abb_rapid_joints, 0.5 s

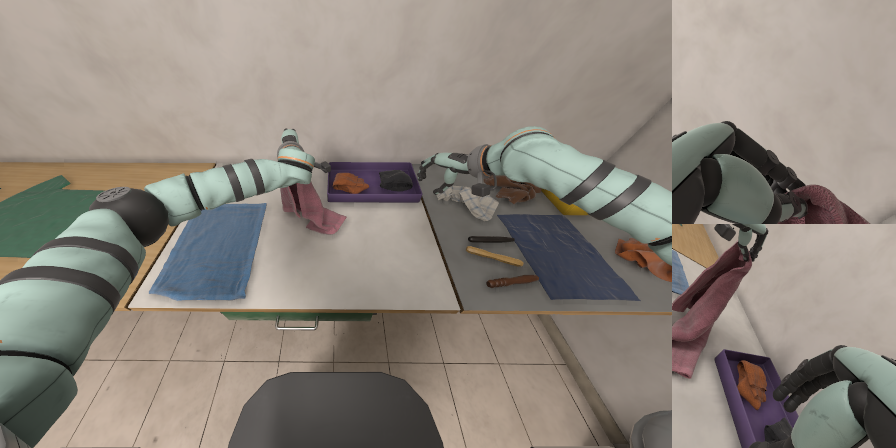R joints 54 72 -44 104 93 -50 20, 552 -235 1084, 21 15 -97, 78 57 26, 37, tips 13 14 104, 18 64 105, 3 64 105. L joints 77 34 -71 77 26 -87 117, 702 126 1091, 64 18 -74, -71 -21 -67, 0, tips 11 -32 105, 18 -44 106, 3 -45 106. Torso joints 311. Base. Head 0 45. Camera 107 -1 1438, 66 0 -75, 0 -100 0
T_ROB_R: MoveAbsJ [54.4,72.4,-44.1,103.5,93.5,-50.5,19.5], vmax, fine, tool0;
T_ROB_R: g_MoveTo 37.3;
T_ROB_R: Set_thumb [12.6,14.3,104.1];
T_ROB_R: Set_index [17.9,63.9,105.1];
T_ROB_R: Set_middle [3.3,64.5,105.3];
T_ROB_L: MoveAbsJ [76.9,34.2,-71.2,77.3,25.9,-86.7,117.4], vmax, fine, tool0;
T_ROB_L: g_MoveTo 0.1;
T_ROB_L: Set_thumb [11.2,-32.1,104.7];
T_ROB_L: Set_index [17.9,-44.5,106.1];
T_ROB_L: Set_middle [3.0,-45.2,106.0];
Set_torso [311.3];
Set_base [0.0,0.0,0.0];
Set_head [-0.1,45.1];

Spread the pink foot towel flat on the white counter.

T_ROB_R: MoveAbsJ [54.5,72.2,-44.2,103.4,93.4,-50.5,19.5], vmax, fine, tool0;
T_ROB_R: g_MoveTo 37.5;
T_ROB_R: Set_thumb [12.5,14.4,104.1];
T_ROB_R: Set_index [17.1,64.4,105.4];
T_ROB_L: MoveAbsJ [76.8,33.8,-71.2,78.3,26.4,-88.4,118.2], vmax, fine, tool0;
T_ROB_L: g_MoveTo 0.0;
T_ROB_L: Set_thumb [19.2,-73.5,77.5];
T_ROB_L: Set_index [14.9,-15.4,88.9];
T_ROB_L: Set_middle [4.4,-30.3,96.9];
Set_base [4.1,4.0,0.0];
